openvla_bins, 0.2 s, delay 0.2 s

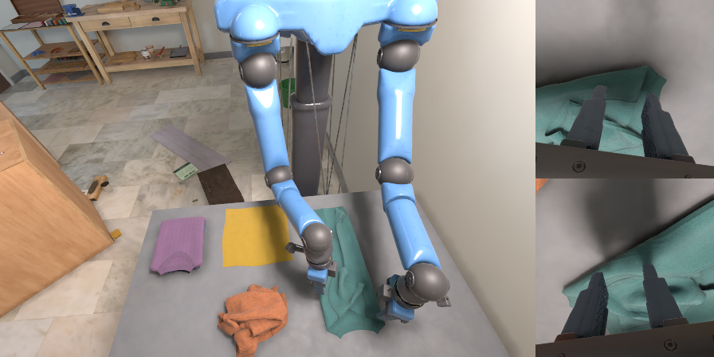R 164 319 759, 18 76 62, 35 -64 69, 38. L 324 360 696, -5 64 77, -34 71 -62, 38. Base. Camera 1643, -6 -68 -73

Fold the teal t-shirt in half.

130 144 112 136 113 112 103 128 132 125 131 114 113 104 128 128 128
